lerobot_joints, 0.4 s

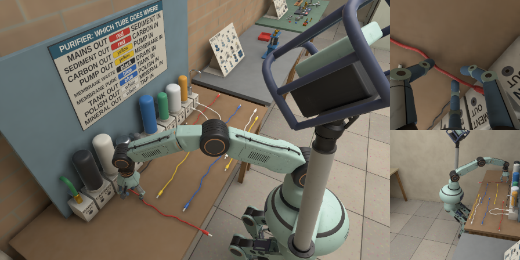R joints -30 54 50 -8 64 32, 579 330 832, 7 0 -100, 100 1 7, 47, tips 0 -52 147, 18 11 147, -18 11 147. Torso joints 204. Base. Camera 30 704 1766, 37 -63 -68, -86 -51 0
{"j1.pos": -29.6, "j2.pos": 54.1, "j3.pos": 49.9, "j4.pos": -8.0, "j5.pos": 63.7, "j6.pos": 31.8, "grip.pos": 33, "thumb_x.pos": 0.0, "thumb_y.pos": -52.4, "thumb_z.pos": 146.5, "index_x.pos": 18.1, "index_y.pos": 10.6, "index_z.pos": 146.7, "middle_x.pos": -17.9, "middle_y.pos": 10.8, "middle_z.pos": 146.7, "t1.pos": 203.6, "forward.pos": 0.0, "left.pos": 0.0, "turn_left.pos": 0.0}

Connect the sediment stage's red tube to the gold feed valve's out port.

{"j1.pos": -29.6, "j2.pos": 54.1, "j3.pos": 49.9, "j4.pos": -8.0, "j5.pos": 63.6, "j6.pos": 31.9, "grip.pos": 23, "thumb_x.pos": 0.0, "thumb_y.pos": -51.8, "thumb_z.pos": 146.7, "index_x.pos": 7.8, "index_y.pos": 4.8, "index_z.pos": 146.0, "middle_x.pos": -7.7, "middle_y.pos": 4.0, "middle_z.pos": 146.0, "t1.pos": 203.5, "forward.pos": 0.2, "left.pos": 0.0, "turn_left.pos": 0.0}
